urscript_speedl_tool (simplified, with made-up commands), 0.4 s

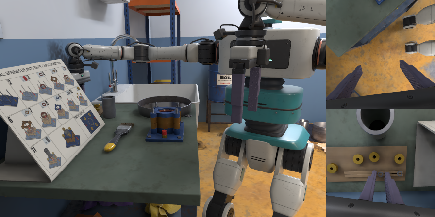R -371 297 1070, 0 100 0, -27 0 -96, 23. L 206 188 619, 0 100 0, 60 0 80, 106. Base. Camera 331, -1 27 96, 100 2 0

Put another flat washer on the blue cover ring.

right: speedl(in_tool([0.000, 0.000, 0.014, 0.00, 0.00, 0.00]), a=5)
right: rq_move(209)
left: speedl(in_tool([0.000, 0.000, 0.000, 0.00, 0.00, 0.00]), a=5)
left: rq_move(44)
set_base([0.000, 0.000, 0.000])
